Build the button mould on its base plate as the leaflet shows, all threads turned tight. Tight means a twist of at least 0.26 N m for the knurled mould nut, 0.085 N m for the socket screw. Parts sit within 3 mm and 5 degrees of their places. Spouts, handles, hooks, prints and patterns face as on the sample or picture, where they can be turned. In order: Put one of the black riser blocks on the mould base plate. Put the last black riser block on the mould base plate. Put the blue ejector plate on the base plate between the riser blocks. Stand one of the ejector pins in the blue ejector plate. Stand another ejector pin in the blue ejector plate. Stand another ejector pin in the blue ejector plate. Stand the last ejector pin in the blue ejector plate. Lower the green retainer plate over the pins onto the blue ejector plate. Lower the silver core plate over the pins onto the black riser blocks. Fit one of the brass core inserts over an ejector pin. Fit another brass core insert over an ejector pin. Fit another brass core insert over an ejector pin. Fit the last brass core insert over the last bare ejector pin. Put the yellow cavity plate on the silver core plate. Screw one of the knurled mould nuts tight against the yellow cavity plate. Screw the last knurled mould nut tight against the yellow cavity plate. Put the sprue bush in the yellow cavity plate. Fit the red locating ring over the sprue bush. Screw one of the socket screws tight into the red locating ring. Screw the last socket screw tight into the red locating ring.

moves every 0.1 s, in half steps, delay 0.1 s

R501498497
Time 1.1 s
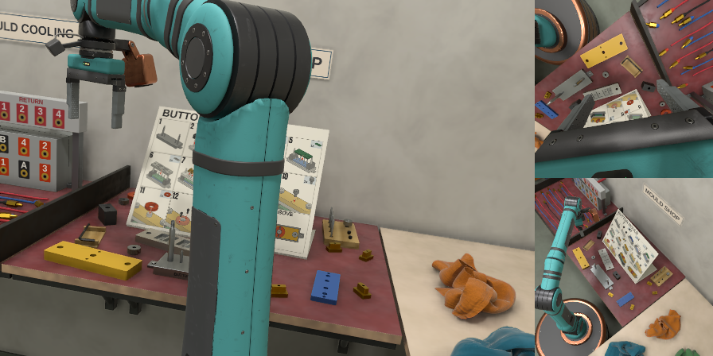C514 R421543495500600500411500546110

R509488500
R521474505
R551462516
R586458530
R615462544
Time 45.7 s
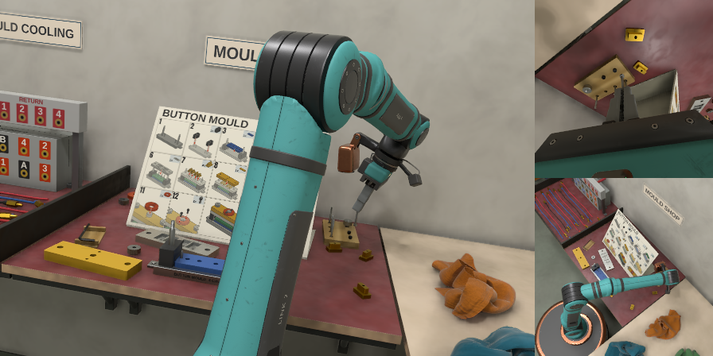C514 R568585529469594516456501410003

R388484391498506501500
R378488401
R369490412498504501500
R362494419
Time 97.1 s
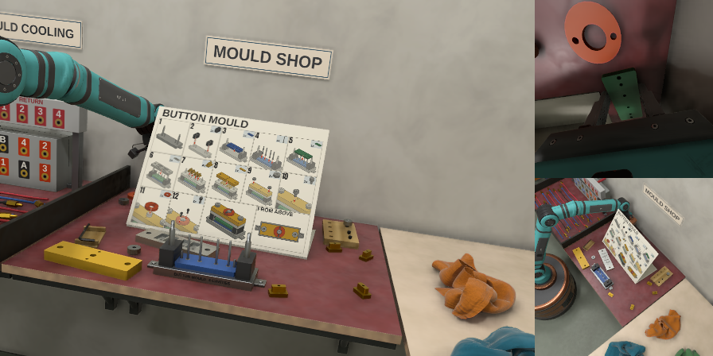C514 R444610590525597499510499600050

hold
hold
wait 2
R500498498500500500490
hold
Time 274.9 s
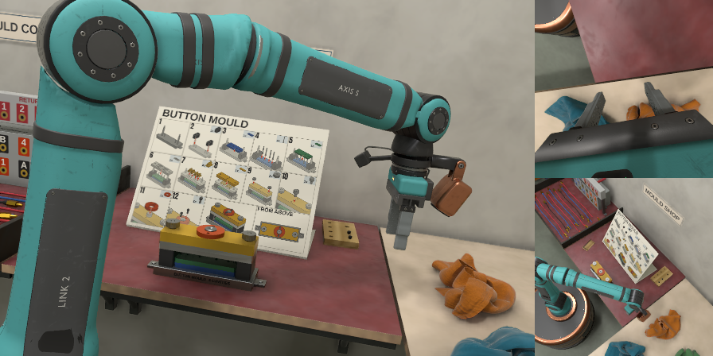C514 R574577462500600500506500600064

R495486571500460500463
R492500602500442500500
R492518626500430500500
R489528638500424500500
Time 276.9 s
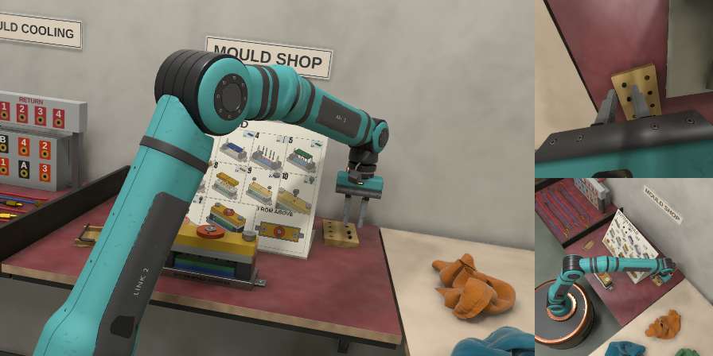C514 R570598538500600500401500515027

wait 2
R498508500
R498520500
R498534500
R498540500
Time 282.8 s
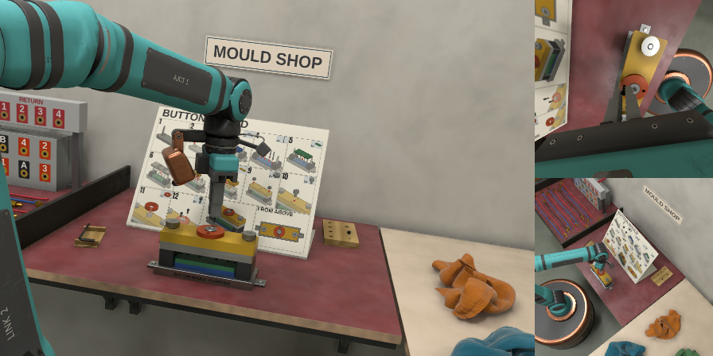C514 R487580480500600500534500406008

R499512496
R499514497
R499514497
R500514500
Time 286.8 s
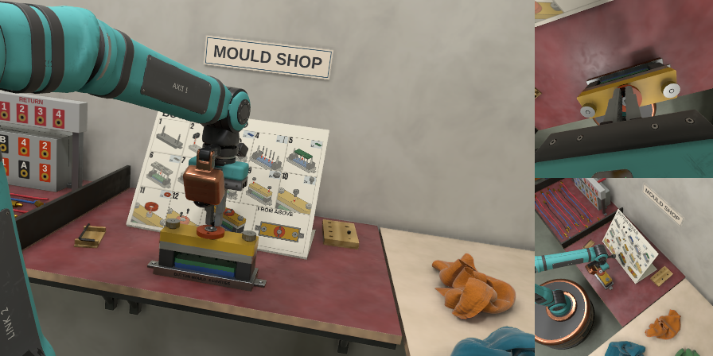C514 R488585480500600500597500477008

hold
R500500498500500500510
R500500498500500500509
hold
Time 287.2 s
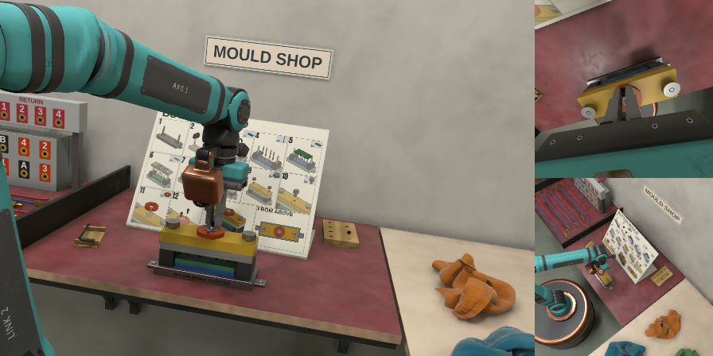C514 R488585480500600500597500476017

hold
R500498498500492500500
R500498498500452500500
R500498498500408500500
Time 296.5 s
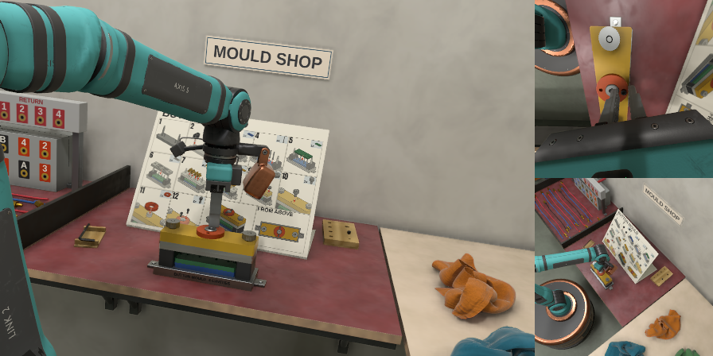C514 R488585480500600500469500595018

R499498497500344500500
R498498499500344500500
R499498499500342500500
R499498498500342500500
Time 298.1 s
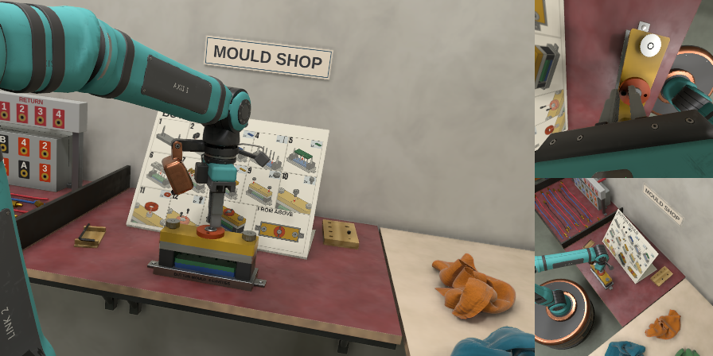C514 R488585480500600500538500408018

R498498499500434500500
hold
hold
hold
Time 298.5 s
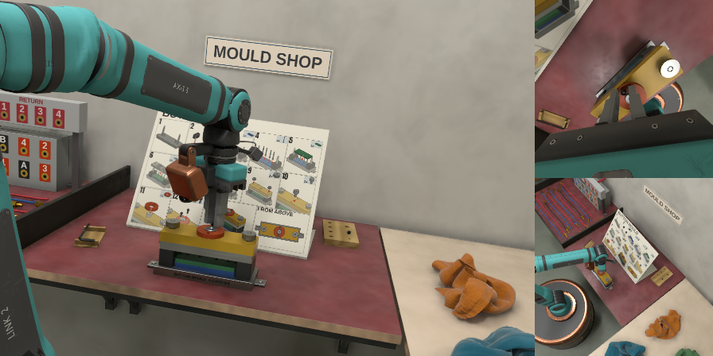C514 R488585480500600500577500436018

hold
R499498498500500500482
hold
hold
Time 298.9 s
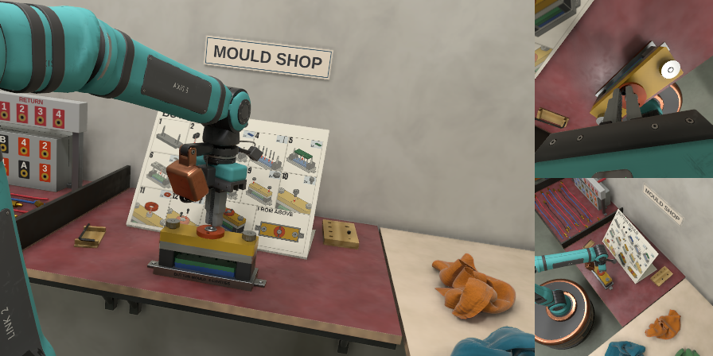C514 R487585480500600500578500437008

hold
R500500497500508500500
R500500497500546500500
R500500497500592500500
R500500497500630500500
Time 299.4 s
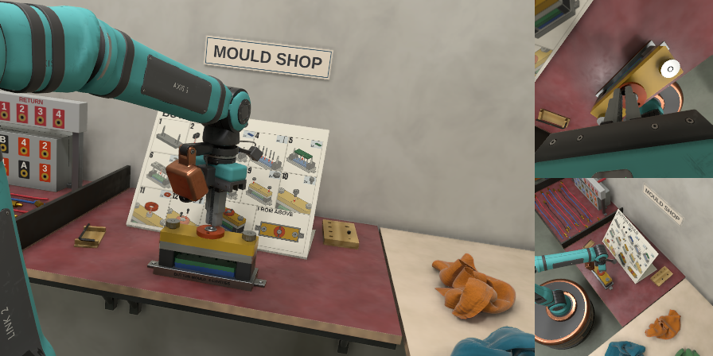C514 R487585480500600500575500433008

R500500497500648500500
R501500498500656500500
R501500498500658500500
R500500498500658500500
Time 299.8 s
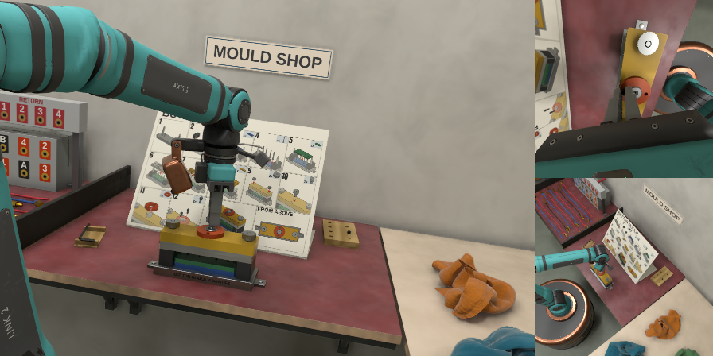C514 R487585480500600500513500401008

R500500498500658500500
R499500498500658500500
R501500497500658500500
R500500497500658500500
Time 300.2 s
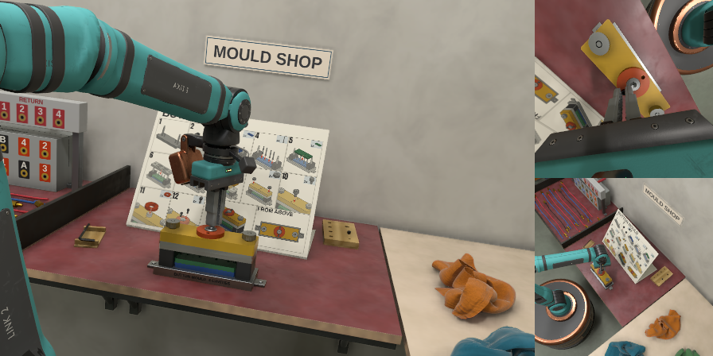C514 R487585480500600500428500431008

R501500498500658500500
R501500498500658500500
R500500498500658500500
R500500498500658500500
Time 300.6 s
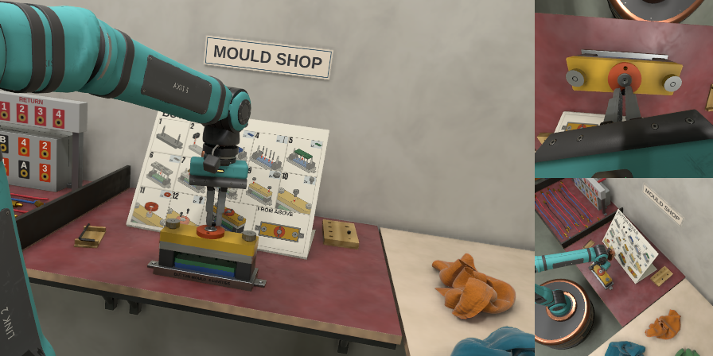C514 R487585480500600500400500496008

R500498498500658500500
R499498498500658500500
R501498497499658498500
R500498497499658499500
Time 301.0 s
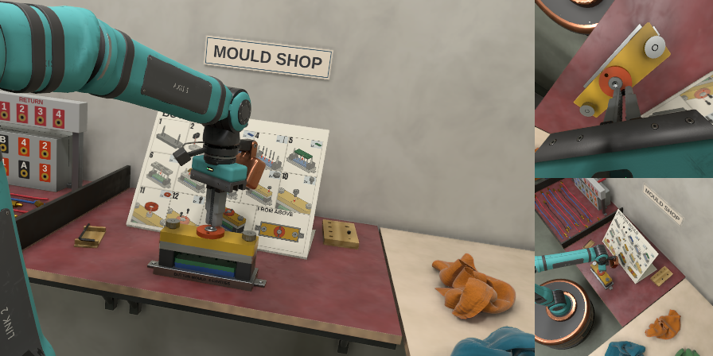C514 R487585480500600500430500572008

R501498498500658500500
R501498498500658500500
R500498498500658500500
R500498498500658500500
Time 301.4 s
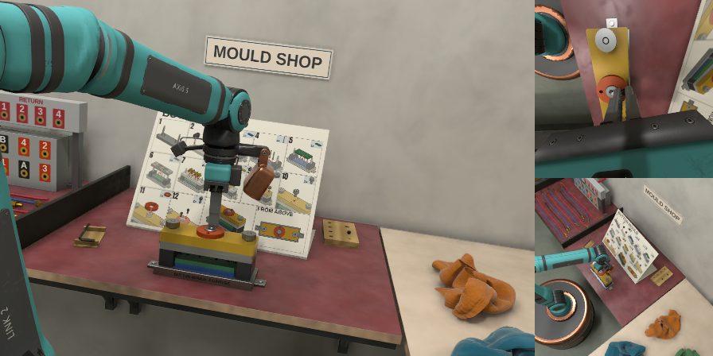C514 R487585480500600500507500600008

R499498498500658500500
R499498498500656500500
R500498497500656500500
R501498498500656500500
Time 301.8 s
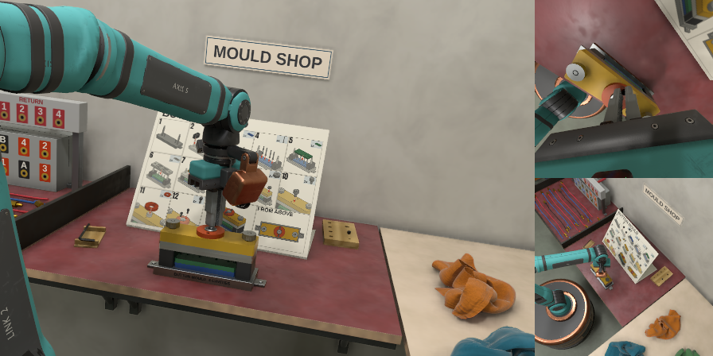C514 R487585480500600501578500562008

R501498498500650500500
R501498498500612500500
hold
R500498498498528500500
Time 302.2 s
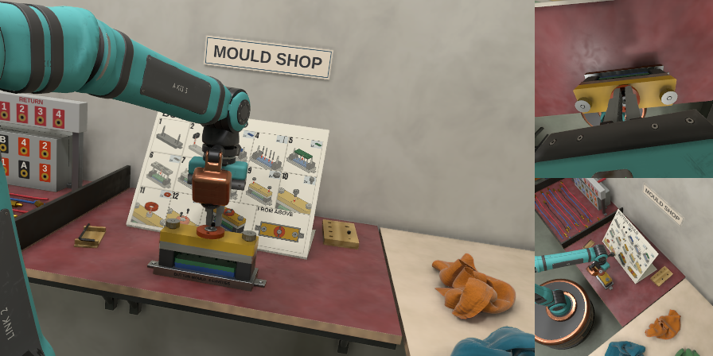C514 R487585480500600500599500489008

hold
hold
R500498498500502500500
hold
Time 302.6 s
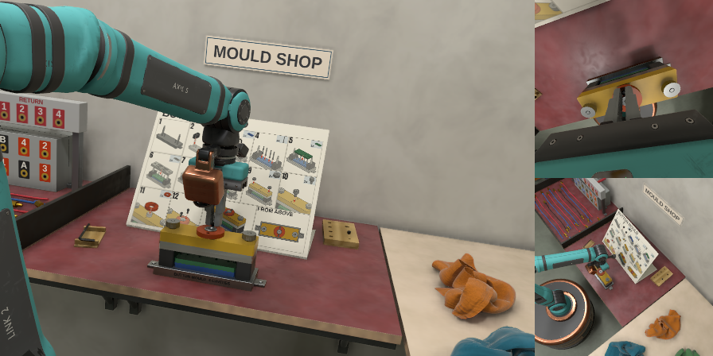C514 R487585480500600500597500477008

hold
R500498498500500500510
hold
hold
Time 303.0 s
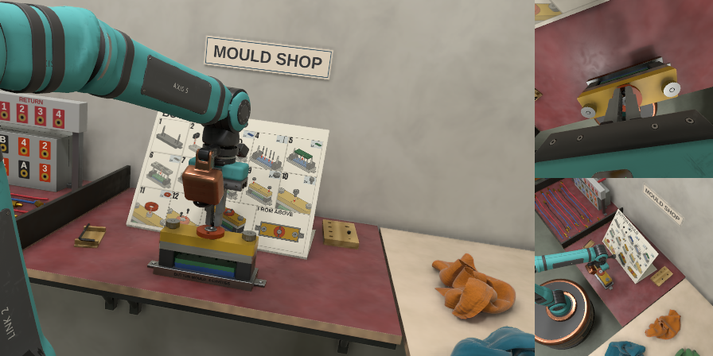C514 R487585480500600500597500476009

hold
R500498498500492500500
R500498498500454500500
R500498498500408500500
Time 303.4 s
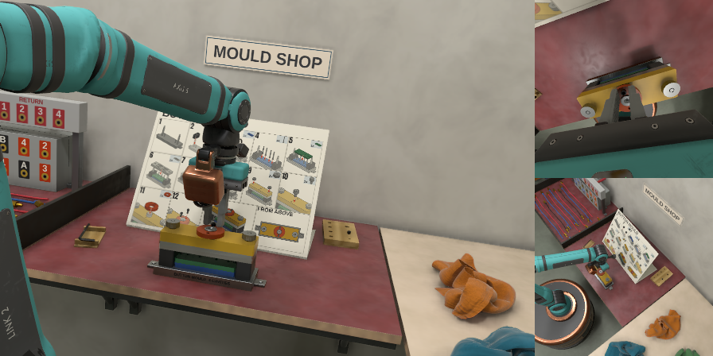C514 R488585480500600500598500478018

R500498498500370500500
R500498498500352500500
R498498500500346500500
R498498499500344500500
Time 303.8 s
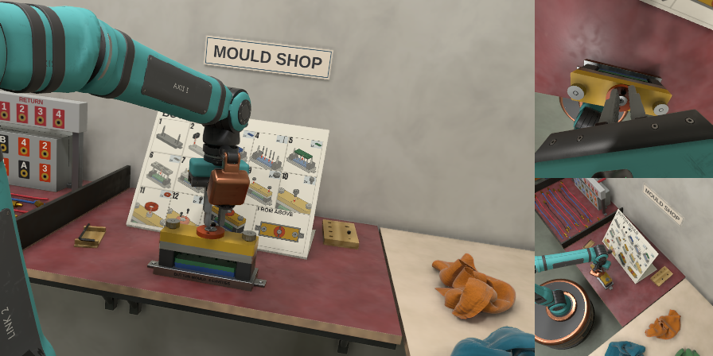C514 R488585480500600500587500550018

R498498499500342500500
R499498499500342500500
R499498498500342500500
R499498498500342500500
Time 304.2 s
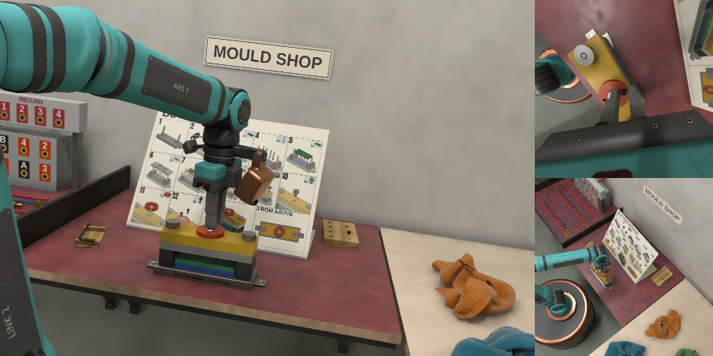C514 R488585480500600500531500595018

R500498498500342500500
R500498498502342500500
R500498498502342500500
R499498497502342501500
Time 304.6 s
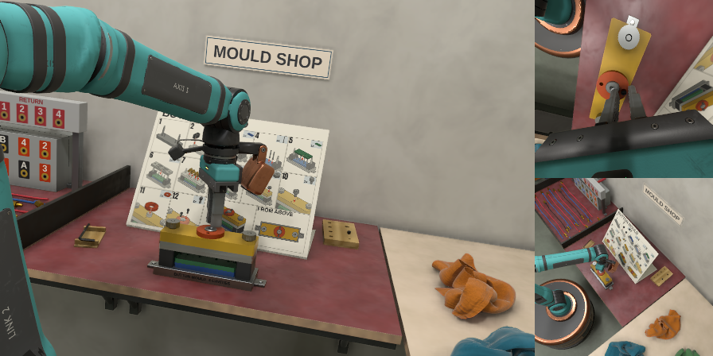C514 R488585480500600500451500587018

R500498497500342500500
R499498499500342500500
R499498498500342500500
R499498498500342500500
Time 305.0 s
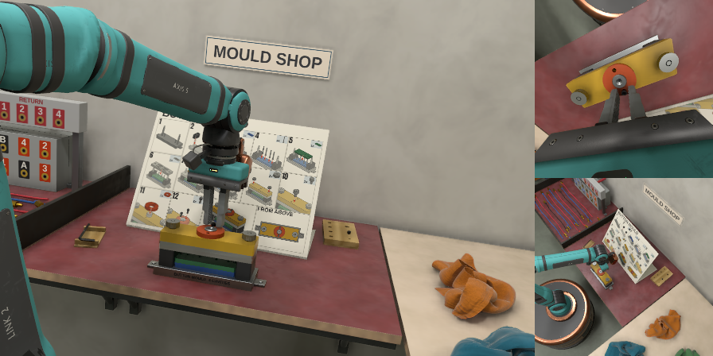C514 R488585480500600500401500511018

R500498498500342500500
R500498498500344500500
R500498500500344500500
R500498500500344500500
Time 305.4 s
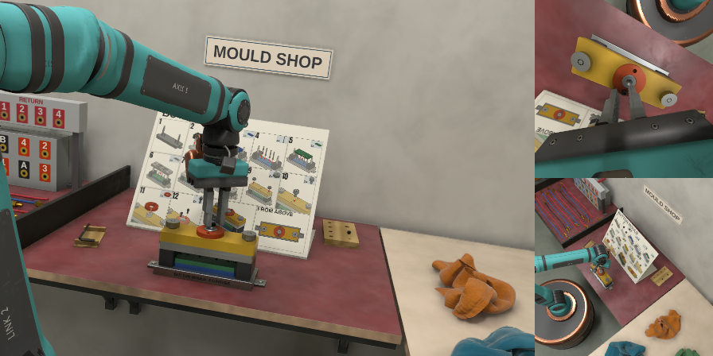C514 R488585480500600500418500442018

R498498499500342500500
R499498498498342501500
R499498498498342501500
R500498498498342500500
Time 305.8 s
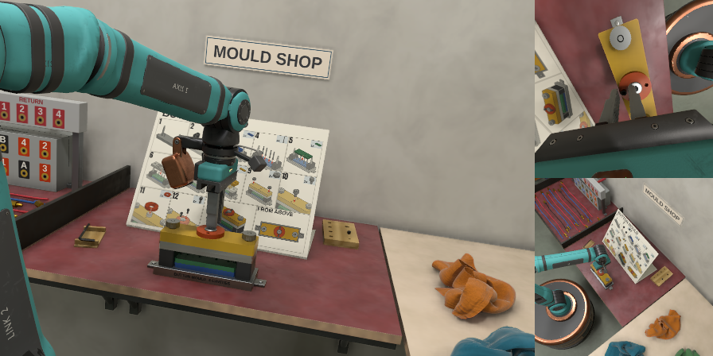C514 R488585480500600500488500401018

R500498498500342500500
R498498498500350500500
R499498497500388500500
R498498499500434500500
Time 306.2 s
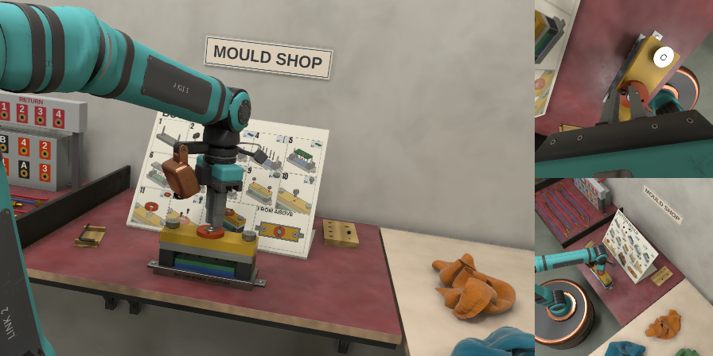C514 R488585480500600500564500423018

hold
hold
hold
hold
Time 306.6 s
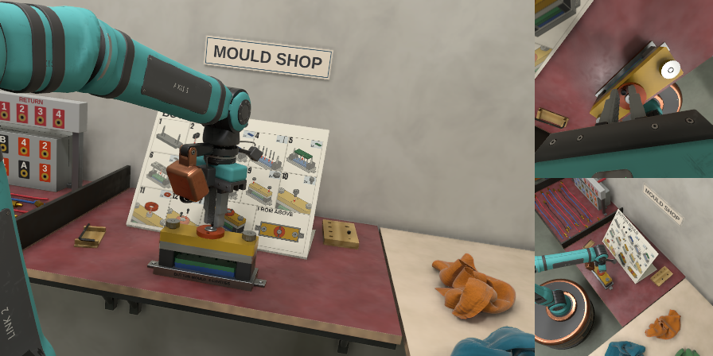C514 R488585480500600500578500437018

R499498498500500500483
hold
hold
hold
R500498497500508500500
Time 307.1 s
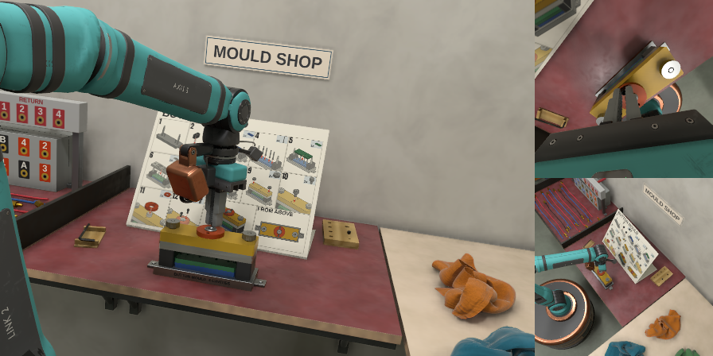C514 R487585480500600500578500437008

R500498497500546500500
R500498497500592500500
R500498497500628500500
R500498497500648500500
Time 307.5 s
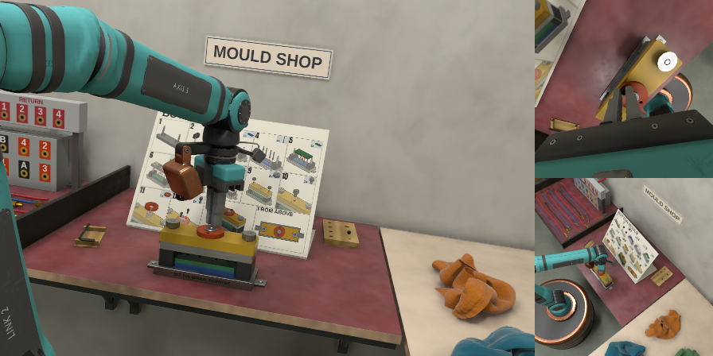C514 R487585480500600500559500419008

R501498498500654500500
R501498498500656500500
R500498498500658500500
R500498498500658500500
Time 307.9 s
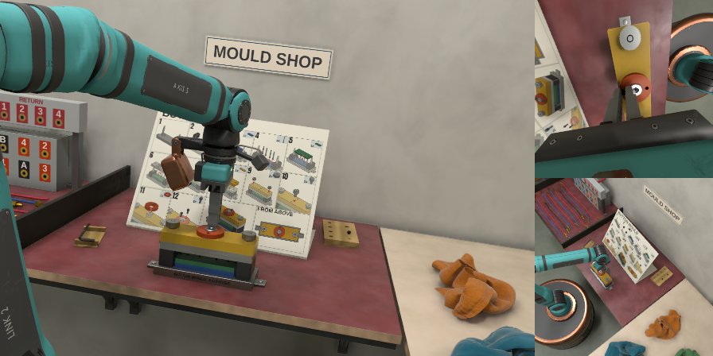C514 R487585480500600500482500402008

R499498498500658500500
R499498498500658500500
R500498497500658500500
R501498498500658500500
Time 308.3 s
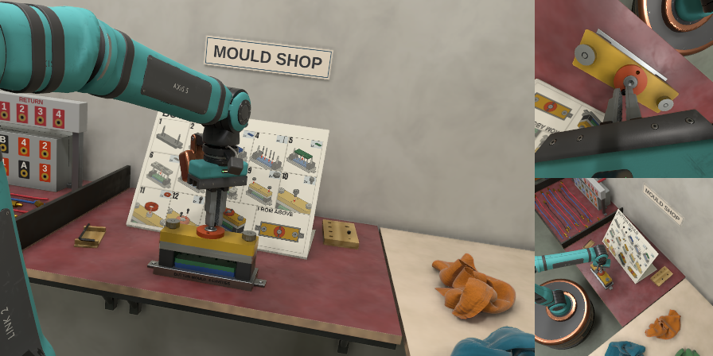C514 R487585480500600500410500456008

R501498498500658500500
R500498498500658500500
R500498498500658500500
R500498498500658500500
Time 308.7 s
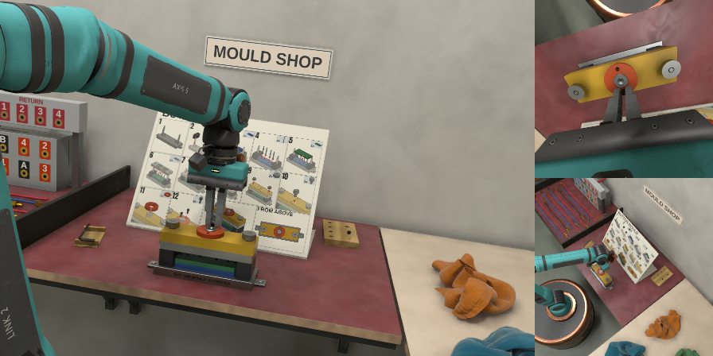C514 R487585480500600500407500537008

R499498498500656500500
R501498497500656500500
R500498497500658500500
R501498498500658500500
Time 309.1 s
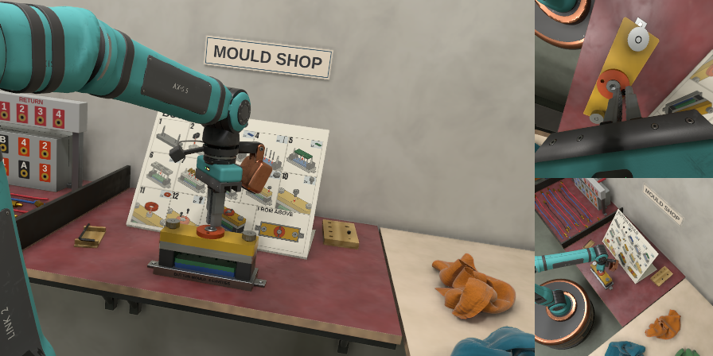C514 R487585480500600500465500594008

R501498498500658500500
R500498498500658500500
R500498498500658500500
R499498498500658500500
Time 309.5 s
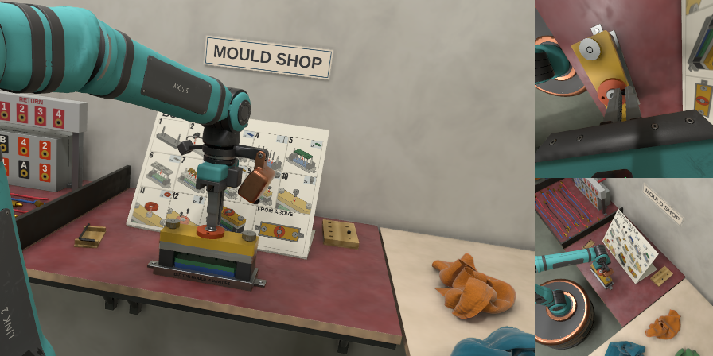C514 R487585480500600500536500593008

R499498498500658500500
R500498497500658500500
R500498497500658500500
R501496498500650500500
